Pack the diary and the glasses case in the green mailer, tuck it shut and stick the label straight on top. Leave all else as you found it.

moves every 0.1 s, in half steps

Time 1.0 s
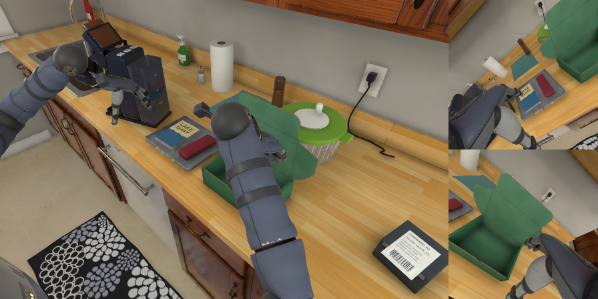C541 R516618368500600500569500573096t515488623i521606624m504606625r487607622l472604602e518603279 L427614424500600500431500427096t515512623i521394624m504394625r487393622l472396602e342608408

hold
hold
R496502501503500505500
R487504504506500511500
R480506508509502518500e504502491
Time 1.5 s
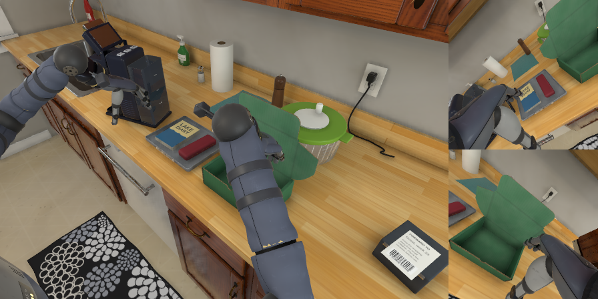C541 R514619369494600503569502573096t515488623i521606624m504606625r487607622l472604602e519604279 L427614424500600500431500427096t515512623i521394624m504394625r487393622l472396602e342608408

R471508511513502525500e505502487
R463508511516504534500e505510483
R453506513518506542500e505514483
R445500511521508551500e506514479
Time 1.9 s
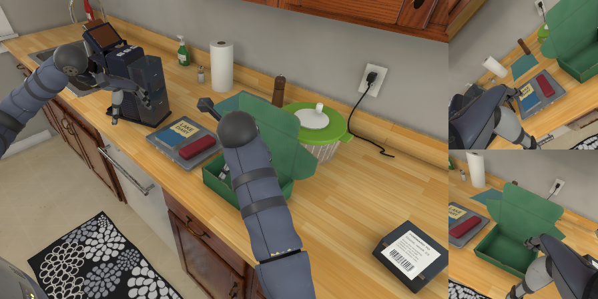C541 R505620372469594516570511571096t515488623i521606624m504606625r487607622l472604602e520605276 L427614424500600500431500427096t515512623i521394624m504394625r487393622l472396602e342609408

R438492512522510562500e507518475
R435482510521512569500e505522474
R436474506519514579500e506522471
R436458502517518587500e507518465
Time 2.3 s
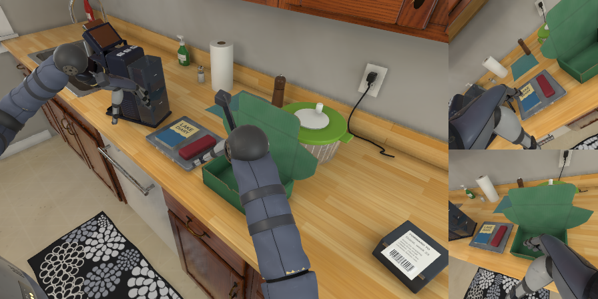C541 R489614375429562533563537568096t515488623i521606624m504606625r487607622l472604602e521609270 L427614424500600500432500427096t515512623i521394624m504394625r487393622l472396602e342608408

R445446497514522596500e505526464
R456430495508524604500e505522464
R471420490505524611500e503522462
R493414486499524618500e503524456
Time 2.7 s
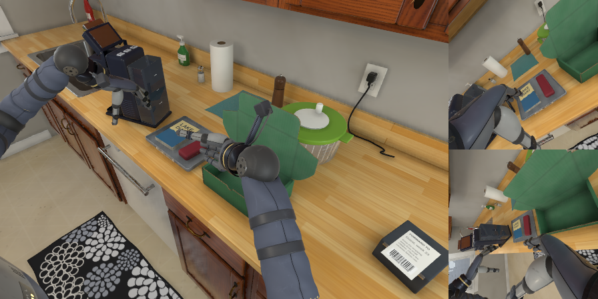C541 R480596374413495550531572562096t515488623i521606624m504606625r487607622l472604602e522614262 L427614424500600500431500427096t515512623i521394624m504394625r487393622l472396602e342609408

R515410485494522623500e502518460
R536416483489522628500e500520457
R559426481484520631500e499520455
R578440479481516635500e497520453
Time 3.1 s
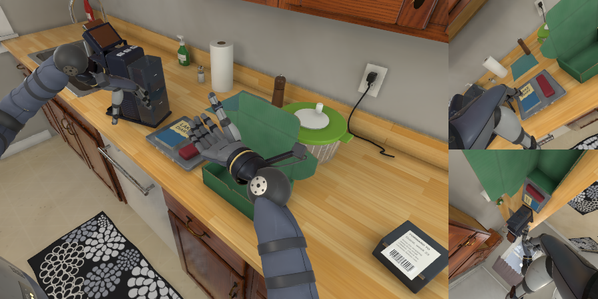C541 R489578372451440563474579555096t515488623i521606624m504606625r487607622l472604602e522617253 L427614424500600500431500427096t515512623i521394624m504394625r487393622l472396602e342608408

R592460477481514637500e497518455
R602480477479512637500
R606504478479510635500
R603526475480510633500
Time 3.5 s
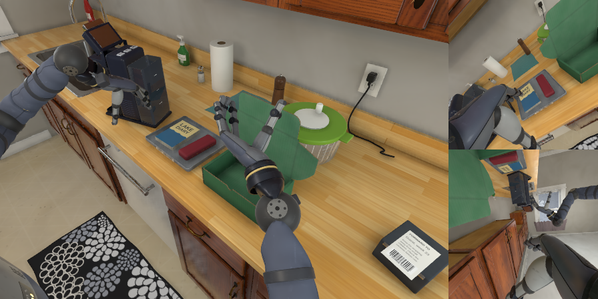C541 R516574367533443575417520552096t515488623i521606624m504606625r487607622l472604602e521620243 L427614424500600500431500427096t515512623i521394624m504394625r487393622l472396602e342609408

R597546474481510629500
R585560472483510625500
R573572470486512622500
R558580467486512613500
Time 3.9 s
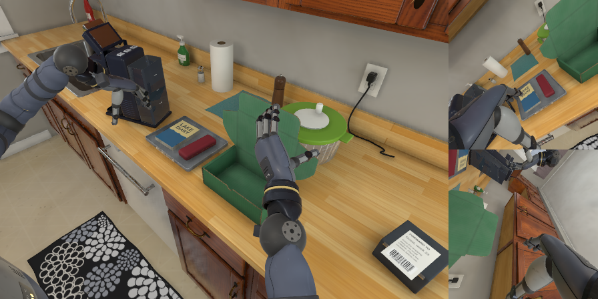C541 R535590361567502574434454560096t515488623i521606624m504606625r487607622l472604602e520622235 L427614424500600500431500427096t515512623i521394624m504394625r487393622l472396602e342609408

R543586466487514606500
R529584465486516599500
R519582465488516591500
R509574467488516581500
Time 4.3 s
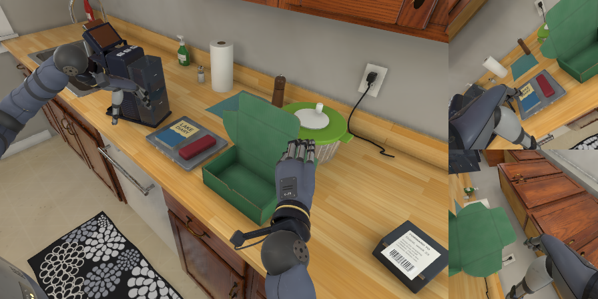C541 R540610353554553565485430570096t515488623i521606624m504606625r487607622l472604602e518622228 L427614424500600500431500427096t515512623i521394624m504394625r487393622l472396602e342609408

R500568467488516571500
R496558469490514561500
R493550472492514551500
R492540478492512541500
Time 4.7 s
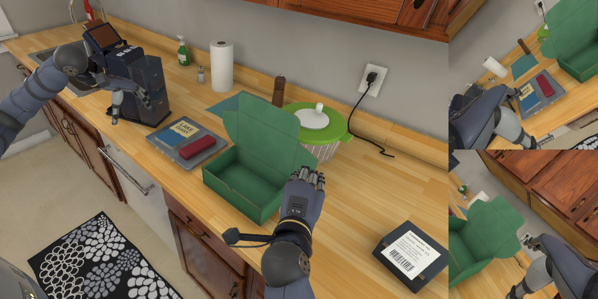C541 R538623346532577556523437574096t515488623i521606624m504606625r487607622l472604602e516622223 L427614424500600500431500427096t515512623i521394624m504394625r487393622l472396602e342609408

R493530482492510529500
R494518487494506519500
R495510493498504512500
hold
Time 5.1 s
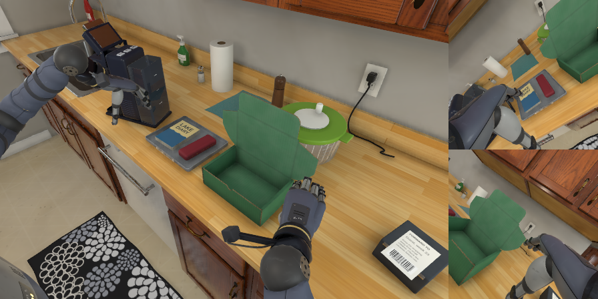C541 R537627344523582552534443574096t515488623i521606624m504606625r487607622l472604602e516621222 L427614424500600500431500427096t515512623i521394624m504394625r487393622l472396602e342609408

hold
hold
B505500497
B518500489
B534499479
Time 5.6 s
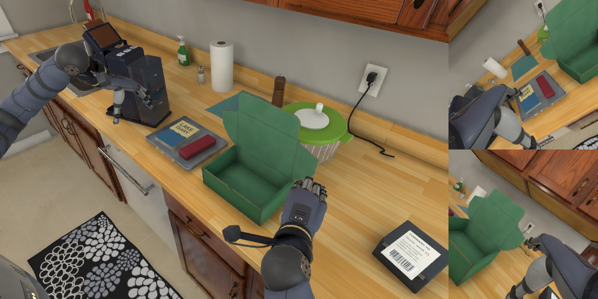C541 R538626343525582552534442574096t515488623i521606624m504606625r487607622l472604602e517621223 L430613425501600500431501428096t515512623i521394624m504394625r487393622l472396602e345609411

L511506506 B544499472
R513510507 B545499473
B537499478
B521500487
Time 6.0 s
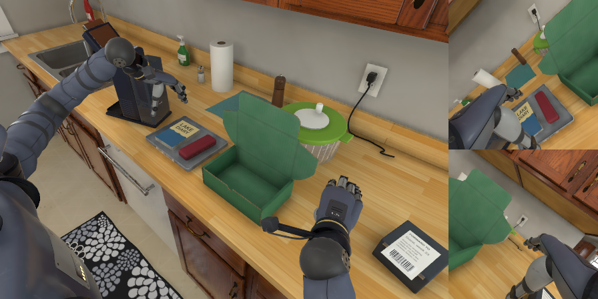C541 R559628346528582550541443571096t515488623i521606624m504606625r487607622l472604602e525621225 L456615435499600500425499434096t515512623i521394624m504394625r487393622l472396602e369609426

R487490491 L485492491
hold
hold
hold
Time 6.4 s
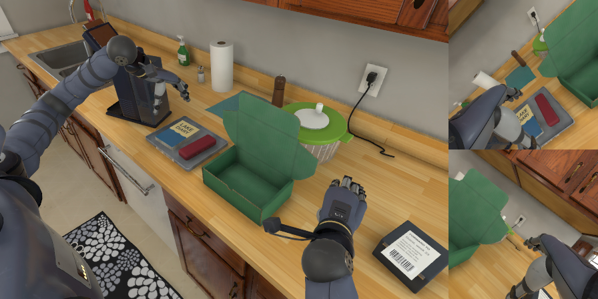C541 R557626344529582550540442571096t515488623i521606624m504606625r487607622l472604602e526621225 L455613434500600500425501434096t515512623i521394624m504394625r487393622l472396602e370609428

hold
hold
hold
L495496497
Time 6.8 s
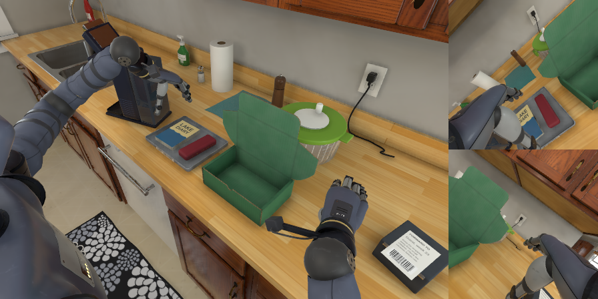C541 R559627345528582550541443571096t515488623i521606624m504606625r487607622l472604602e526621226 L457614435500600500425500434096t515512623i521394624m504394625r487393622l472396602e371609428

hold
hold
hold
Lt500504499i500495498m500498499
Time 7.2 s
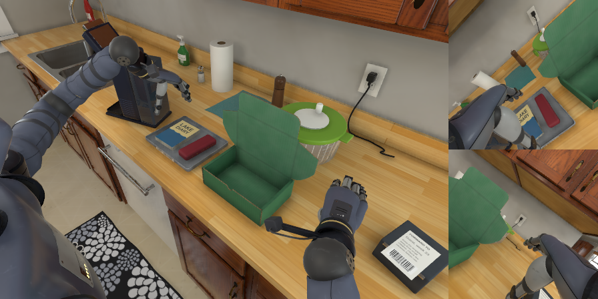C541 R559627345528582550541443571096t515488623i521606624m504606625r487607622l472604602e526621225 L457614435500600500425500434096t515512623i521394624m504394625r487393622l472396602e371609428

Lt498512494i500491495m500491495r500495497l500498499
Lt501519489i500480487m500483489r500487492l499491494
Lt501518486i500481485m500482487r500483489l499487490
Lt502513489i500486488m500489491r500483488l498483484
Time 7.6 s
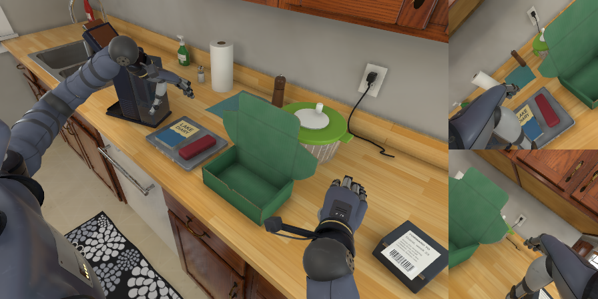C541 R558627345528582550541442571096t515488623i521606624m504606625r487607622l472604602e526621225 L457614435500600500425500434096t515530613i521377614m504378615r487381614l471388597e371609428

Lt500506494i500493493m500491493
Lt499503497m500495496r500493494
Ll499496496
L500502502500502500500t500496503i500506505m500506505r500506505l502505505
